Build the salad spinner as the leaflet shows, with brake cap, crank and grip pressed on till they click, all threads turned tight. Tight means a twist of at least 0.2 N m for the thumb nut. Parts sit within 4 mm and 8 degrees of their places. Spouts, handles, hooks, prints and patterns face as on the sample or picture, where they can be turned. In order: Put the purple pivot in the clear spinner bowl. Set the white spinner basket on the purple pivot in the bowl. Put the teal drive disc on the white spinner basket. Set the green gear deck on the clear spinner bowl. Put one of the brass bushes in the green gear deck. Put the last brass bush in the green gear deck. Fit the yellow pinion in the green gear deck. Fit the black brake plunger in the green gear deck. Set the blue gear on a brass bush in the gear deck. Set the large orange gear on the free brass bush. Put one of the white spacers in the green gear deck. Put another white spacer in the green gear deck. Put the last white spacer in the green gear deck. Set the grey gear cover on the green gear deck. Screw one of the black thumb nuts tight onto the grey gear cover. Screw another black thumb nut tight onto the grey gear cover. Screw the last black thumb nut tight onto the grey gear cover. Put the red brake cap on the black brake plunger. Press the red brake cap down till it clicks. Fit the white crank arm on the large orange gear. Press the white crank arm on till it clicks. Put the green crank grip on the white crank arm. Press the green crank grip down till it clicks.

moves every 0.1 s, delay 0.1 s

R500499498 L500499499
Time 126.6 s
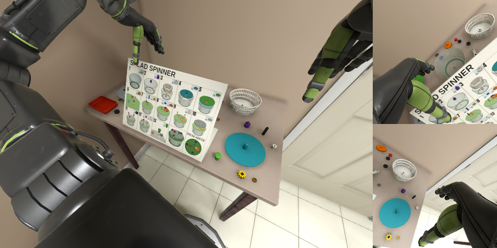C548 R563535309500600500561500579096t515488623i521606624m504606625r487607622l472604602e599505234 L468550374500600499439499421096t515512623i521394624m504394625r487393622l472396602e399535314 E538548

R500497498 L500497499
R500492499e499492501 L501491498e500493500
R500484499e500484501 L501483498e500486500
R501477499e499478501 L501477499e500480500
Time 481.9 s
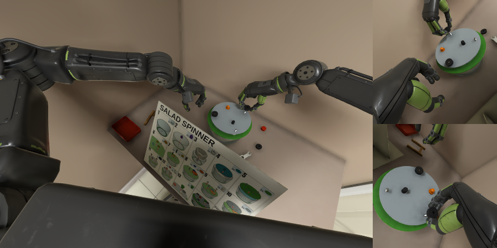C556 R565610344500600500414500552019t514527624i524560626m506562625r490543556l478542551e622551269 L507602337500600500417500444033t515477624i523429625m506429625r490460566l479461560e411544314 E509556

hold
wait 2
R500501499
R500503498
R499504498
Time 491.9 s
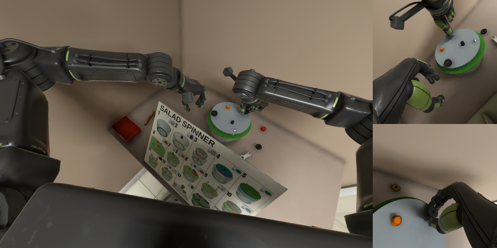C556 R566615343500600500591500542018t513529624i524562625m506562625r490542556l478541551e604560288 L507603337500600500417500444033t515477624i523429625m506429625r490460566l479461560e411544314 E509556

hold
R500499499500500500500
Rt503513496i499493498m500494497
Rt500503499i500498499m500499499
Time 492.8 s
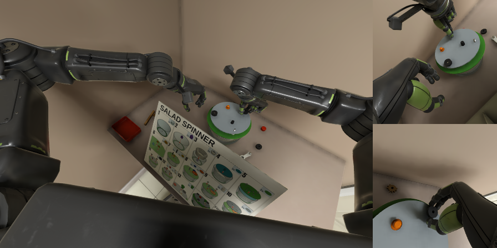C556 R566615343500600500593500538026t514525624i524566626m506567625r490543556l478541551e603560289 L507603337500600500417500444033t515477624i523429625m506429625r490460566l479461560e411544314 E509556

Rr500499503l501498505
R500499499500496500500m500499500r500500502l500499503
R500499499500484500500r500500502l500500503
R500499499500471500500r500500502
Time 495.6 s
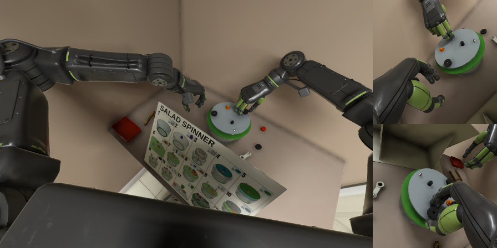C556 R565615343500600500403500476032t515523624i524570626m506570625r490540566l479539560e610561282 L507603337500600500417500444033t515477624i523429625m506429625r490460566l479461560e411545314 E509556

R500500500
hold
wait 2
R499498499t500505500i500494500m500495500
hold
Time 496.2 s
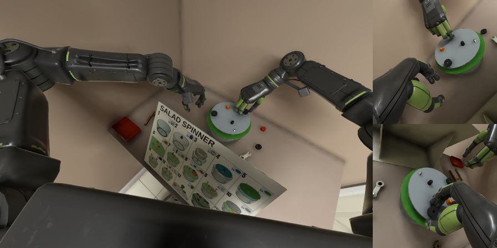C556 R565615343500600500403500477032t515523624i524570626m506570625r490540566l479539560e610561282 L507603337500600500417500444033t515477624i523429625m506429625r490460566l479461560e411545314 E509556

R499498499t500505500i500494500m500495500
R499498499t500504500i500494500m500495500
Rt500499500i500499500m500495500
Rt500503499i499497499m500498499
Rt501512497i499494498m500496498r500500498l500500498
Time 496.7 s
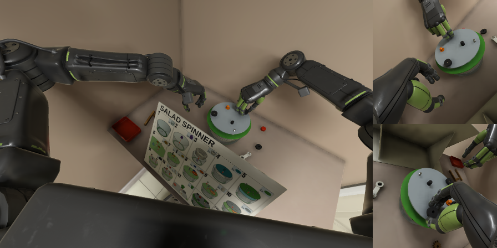C556 R565615343500600500403500477022t515527625i524564626m506563626r490540566l479539560e610561282 L507603337500600500417500444033t515477624i523429625m506429625r490460566l479461560e411545314 E509556

R500499499499503500500t501516495i499492497m500495497r500500497
R500499499499514500500t501515496r500500497l501500497
R499498499500527500500i499492497m500494497r500500497
R500498498501538500500i498492498r500500497l501501497e524493474
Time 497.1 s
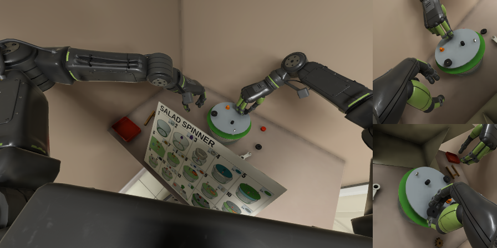C556 R565615343500600499400500490019t514529624i524563625m506563625r490540563l479539557e612561281 L507603337500600500417500444033t515477624i523429625m506429625r490460566l479461560e411545314 E509556

R500498498501544500500t503514496r500500497
R500498499500544500500t504515496i498491498m499493498r500500497l500500498
R499498499500542500500t504517495i499490497m499492497r500501497l500500498
R499498499500539500500t504515496i499491498m500493498l500500498
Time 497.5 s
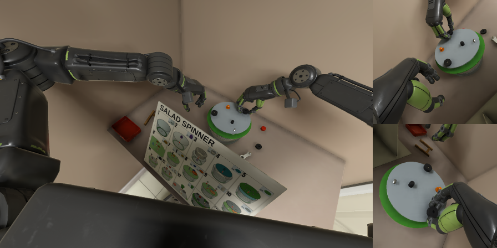C556 R566615344500600499414501551019t514529624i524563626m506563625r490540559l479540554e621558270 L507603337500600500417500444033t515477624i523429625m506429625r490460566l479461560e411544314 E509556

R499498499500537501500i499492498m500494498r500501498l500501498
R498498499500536501500
R498498499500537500500r499501499l500501499
R499499500500538499500t503518495i498490497m500493497r499501499l500501499
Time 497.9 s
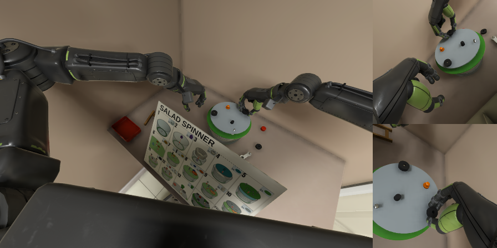C556 R565615343500600499453500588019t515529624i524563626m506562625r490541557l479541552e624555264 L507603338500600500417500444033t515477624i523429625m506429625r490460566l479461560e411544314 E509556

R499499500500540500500t503520494i498489496m500492496
R499499500500544500500r500501499
R500498500500547500500
R500498500500549499500t504520494
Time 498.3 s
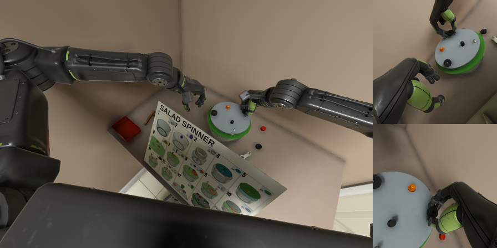C556 R565615343499600500512500599018t514529624i525562626m507562625r490542556l478542551e622557268 L507603338500600500417500444033t515477624i523429625m506429625r490460566l479461560e411544314 E509556

R499498499500549499500
R499499499500549499500e470505534
R500499499499546500500
R499498499499540500500e471503526
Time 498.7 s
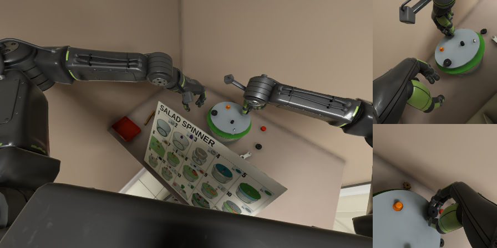C556 R566615343499600501574500567018t514529624i525562626m507562625r490543556l478542551e612560281 L507603338500600500417500444033t515477624i523429625m506429625r490460566l479461560e411544314 E509556

R499499498499529499500t505520494e477496520
R500498499499515499500
hold
hold
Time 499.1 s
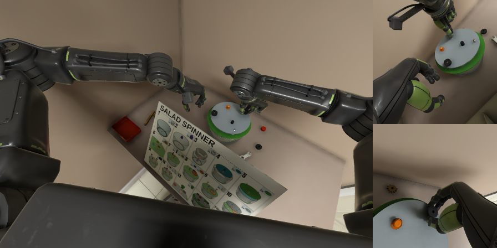C556 R566615343500600500593500538018t515530624i525563626m507562625r490543556l478542551e603560289 L507603337500600500417500444033t515477624i523429625m506429625r490460566l479461560e411544314 E509556

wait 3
R500498498
hold
R500498499
hold
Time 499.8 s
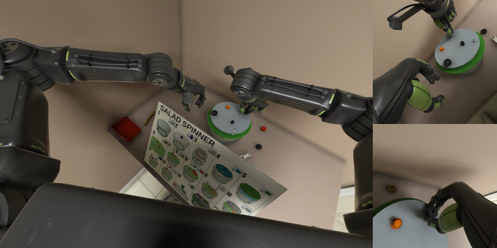C556 R566615343500600500593500538018t515530624i525563626m507562625r490543556l478542551e603560289 L507603337500600500417500444033t515477624i523429625m506429625r490460566l479461560e411544314 E509556

hold
Rt504518494m499493497
Rt502508498i499495499m500497499
Rt500499500i500501500m500501500
Rt500497500i500503500m500503500
Rt500496500i500504500m500504500
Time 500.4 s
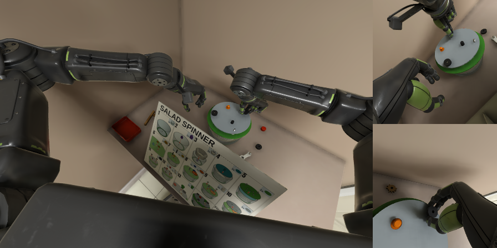C556 R566615343500600500593500538020t515528624i525564626m507563625r490543556l478542551e603560289 L507603337500600500417500444033t515477624i523429625m506429625r490460566l479461560e411544314 E509556

Rt500495500i499507500m500506500r500498502l500499501
Rt500497500i499505499m500504500r500498506l501498505
Rt500499500i499502499r500500505l500499504
Rr500500503l500499503
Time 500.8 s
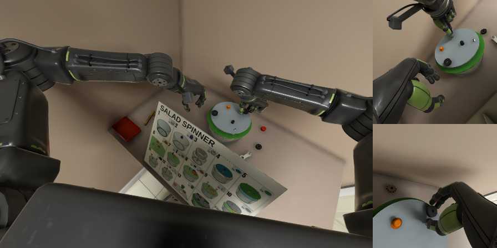C556 R566615343500600500593500538031t515524624i524570626m507569625r490541558l478540553e603560289 L507603337500600500417500444033t515477624i523429625m506429625r490460566l479461560e411544314 E509556

R500499499500490500500i500499500r500500502l500500502
R500499499500476500500r500500502
R500499499501465500500r500500502l501500502
R500499498501457500500r500500502e528491474
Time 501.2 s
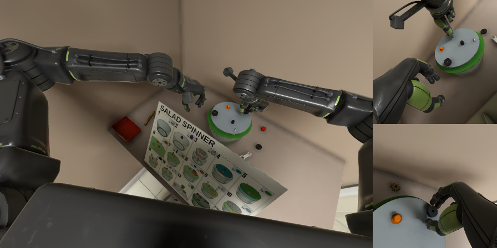C556 R566615343500600499585500553031t515524624i524570625m506569625r490541562l478540556e607559286 L507603337500600500417500444033t515477624i523429625m506429625r490460566l479461560e411544314 E509556

R500498498500453501500r500500502l500500502
R500498499500452501500r500500502l500500502
R500499499500452500500e524492469
R499499499500453500500r500499501
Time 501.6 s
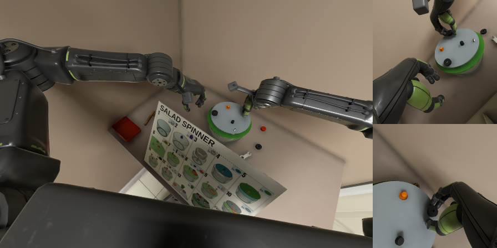C556 R566615343500600499534501594031t515524624i524570625m506569625r490541565l478539559e618556274 L507603338500600500417500444033t515477624i523429625m506429625r490460566l479461560e411544314 E509556

R499499499501456501500
R500499499501460501500e509490486
R500499499500463501500
R500498500500465501500
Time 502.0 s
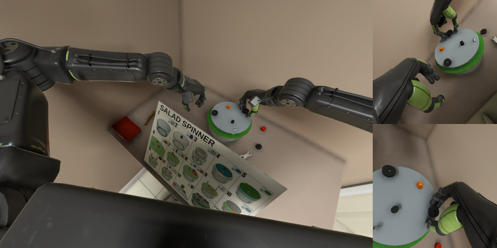C556 R566615343500600500469501595031t515524624i524570625m506570625r490540566l478539560e624552265 L507603338500600500417500444033t515477624i523429625m506429625r490460566l479461560e411544314 E509556

R500499500500466500500
R499499500501465500500e495512508
R498499499500461500500e492522511
R499499498500458500500
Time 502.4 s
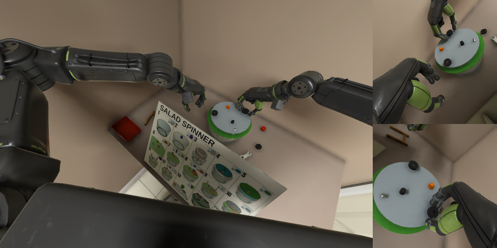C556 R566615343500600500426500568031t515524624i524570625m506570625r490540566l478539560e623553266 L507603338500600500417500444033t515477624i523429625m506429625r490460566l479461560e411544314 E509556

R499499499500456500500
R499499499500454500500
R498499499500458500500
R498499499500466500500
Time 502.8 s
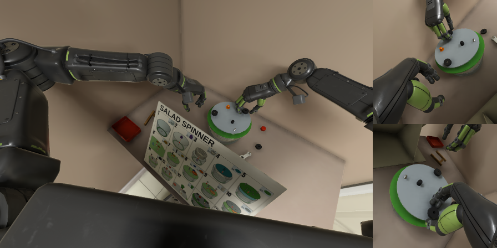C556 R566615343500600499400500510031t515524624i524570625m506570625r490540566l478539560e616560276 L507603338500600500417500444033t515477624i523429625m506429625r490460566l479461560e411544314 E509556

R499499498500480500500
R500498498
hold
R500499499501500500500
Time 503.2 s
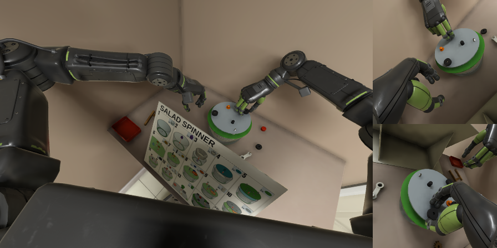C556 R566615343500600499403500477031t515524624i524570625m506570625r490540566l478539560e611561282 L507603337500600500417500444033t515477624i523429625m506429625r490460566l479461560e411544314 E509556

hold
hold
hold
hold
hold
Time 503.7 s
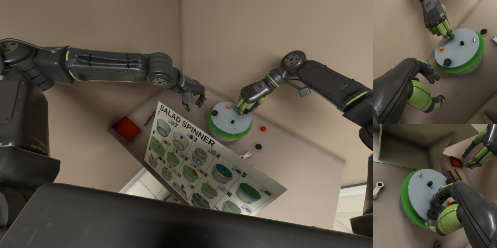C556 R565615343500600500403500477031t515524624i524570625m506570625r490540566l478539560e610561282 L507603337500600500417500444033t515477624i523429625m506429625r490460566l479461560e411544314 E509556

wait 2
R500499500500500499500t500505500i500496500m500496500
R500499501
R500499501t500505500i500496500m500496500
Rt499499500i500496500m500496500
Ri500496500m500496500
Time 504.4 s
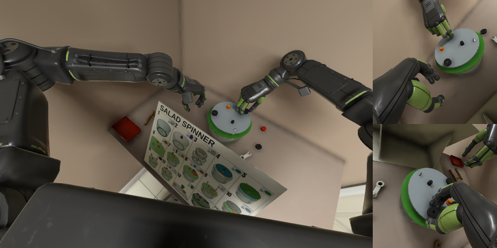C556 R566615344501600500403500477024t516527625i524566625m506566625r490540566l478539560e610561283 L507603337500600500417500444033t515477624i523429625m506429625r490460566l479461560e411544314 E509556

Ri500496500m500501500
Rt500502500i499500500m500499500
R500499499500502500500t501510498i499497499m500496499r500500499l501500499
R500499499500514500500t501516496i499494498m499493498r500500497l501500497e509497491
R500499499500527500500t501512497
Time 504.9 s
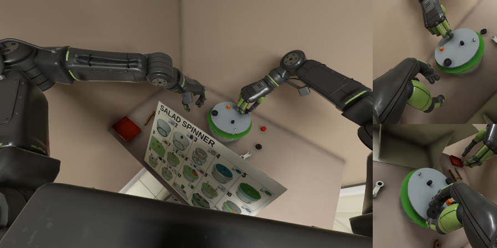C556 R566615344500600500402500478021t515527625i524563625m507564625r490540566l479539559e610561282 L507603337500600500417500444033t515477624i523429625m506429625r490460566l479461560e411544314 E509556

R500499498500538500500t501513496i499494498m500494497r500500497l500500497
R500499498500544500500t502513496r500500497
R500499498500545500500t502515496i499493498m500492497r500500497l500500498e520489474
R499498499501543500500t503517495i498492497m499491496r500500497l501501498
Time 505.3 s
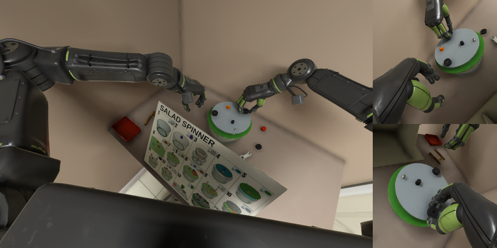C556 R566615344501600499404501529019t514529624i524562625m507563625r490540562l479540556e619560272 L507603337500600500417500444033t515477624i523429625m506429625r490460566l479461560e411544314 E509556

R499498499501540500500t503518494m499490496r500501497l501501498
R499498499500537501500t503517495l500501498
R500498500500536501500t502513497i499494499m500493498r500501498l500500498
R499498500500537500500t502512497l500501498
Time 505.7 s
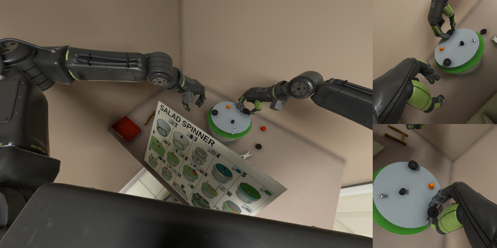C556 R566615344500600499437500578019t515529624i523562625m506563625r490541558l479541553e624554265 L507603338500600500417500444033t515477624i523429625m506429625r490460566l479461560e411544314 E509556

R499498499500538500500r500501498
R499499499500541500500t502515496i499493498m500492497l500501499
R500499500500545500500t502513497i499495498m500493497r499501499
R500499500500547500500t502514496i499494498r499502499
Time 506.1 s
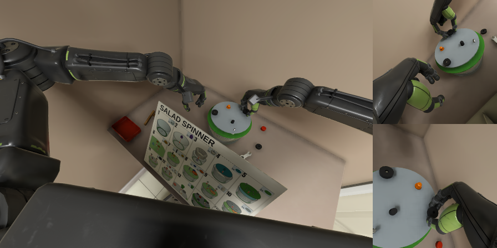C556 R566615343499600499489501599019t514529624i523562625m506563625r490542556l479542551e623555267 L507603338500600500417500444033t515477624i523429625m506429625r490460566l479461560e411544314 E509556

R499499500500548499500t502516496m499492497
R499499499500548499500t503518494i499493497m499491496
R499499499500548500500t503519494i499492497e470506533
R499499499499545500500
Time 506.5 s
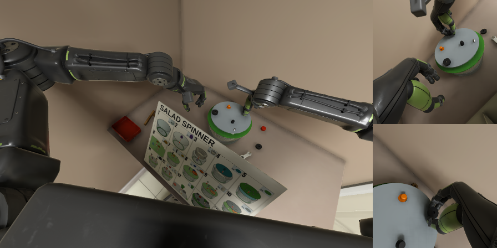C556 R566615344499600500555500583019t514529624i523562625m506563625r490543556l478542551e615559278 L507603338500600500417500444033t515477624i523429625m506429625r490460566l479461560e411544314 E509556

R499498499499540500500m500490496
R499499498499528500500e480501517
R500499498499513500500
Rt503515496i499494499m499492497
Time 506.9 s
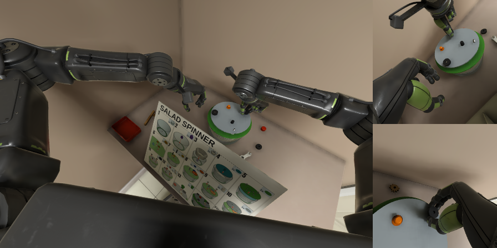C556 R566615343499600501591500541018t514529624i524561625m506563625r490543556l478542551e604561288 L507603337500600500417500444033t515477624i523429625m506429625r490460566l479461560e411544314 E509556

Rt503512497i499495499m499493497
hold
Rm500493497
Rt501509498i499496499m500495498
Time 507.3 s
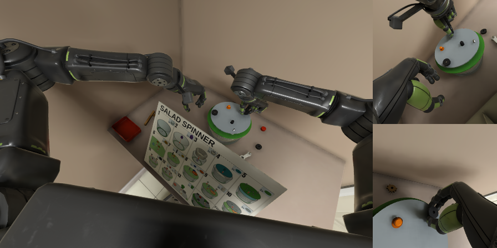C556 R566615343499600500592501538019t515529624i524562625m506563625r490543556l478542551e604561288 L507603337500600500417500444033t515477624i523429625m506429625r490460566l479461560e411544314 E509556

Rt500503499i500499499m500498499
Rt500499500i500501500m500501500
Rt500497500i500503500m500503500
Rt501496500i500505500m500505500
Rt501496500i500506500m500505500r500498504l500498504
Rt500498500l500499503
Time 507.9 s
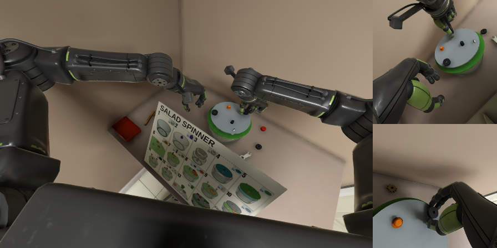C556 R566615343499600500592501538028t515524624i524566625m506567625r490543556l478542551e604561288 L507603337500600500417500444033t515477624i523429625m506429625r490460566l479461560e411544314 E509556

Rr500498507l501498505
R500499499500498499500t500501500r500500504l500500503
R500499499500486500500r500500504l500500503
R500498499501473500500l500500502
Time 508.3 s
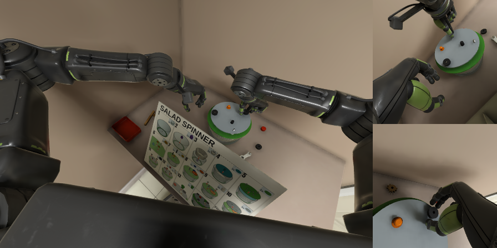C556 R566615343500600500591500541031t515523624i524569625m506570625r490541563l478540556e604561288 L507603337500600500417500444033t515477624i523429625m506429625r490460566l479461560e411544314 E509556

R500498499501462500500r500500502
R499499499500455500500r500500502l501500501e527490474
R499499498500453500500l501500501
R499499499500452501500r500499501
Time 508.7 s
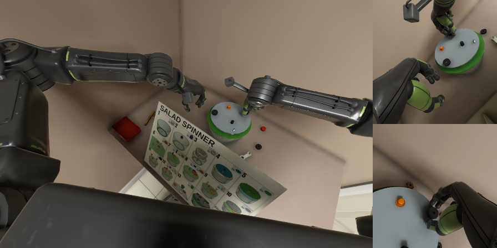C556 R566615344500600500553500585031t515524624i524569625m506570625r490541565l478540558e613558280 L507603337500600500417500444033t515477624i523429625m506429625r490460566l479461560e411545314 E509556

R500499499500452501500l500499501
R500499499500453501500
R500498499501457500500e512489482
R499498499501462501500
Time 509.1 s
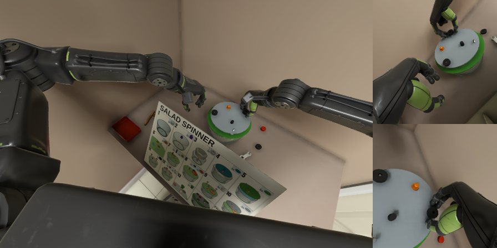C556 R566616343500600499486501599031t515524624i524569625m506570625r490540566l478539559e623556267 L507603338500600500417500444033t515477624i523429625m506429625r490460566l479461560e411545314 E509556

R499498500500464501500
R499499500500465500500
R500499500501466500500
R499499499501464500500
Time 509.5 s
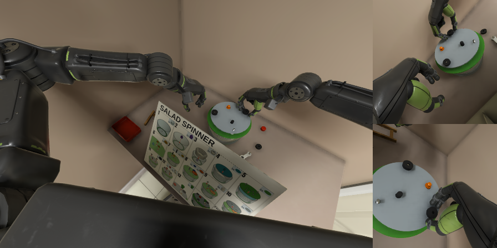C556 R566615343500600499438501578031t515524624i524569625m506570625r490540566l478539560e624553265 L507603338500600500417500444033t515477624i523429625m506429625r490460566l479461560e411544314 E509556

R499499499500461500500e490520514
R499499499500458500500
R499500498500454500500
R498498499500454500500
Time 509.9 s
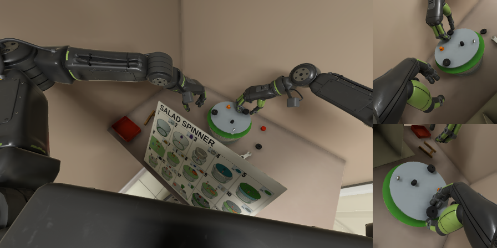C556 R566615343500600499405501530031t515524624i524569625m506570625r490540566l478539560e620559270 L507603338500600500417500444033t515477624i523429625m506429625r490460566l479461560e411544314 E509556

R498499498500460500500
R499498498500470500500
R500499498500484500500
hold
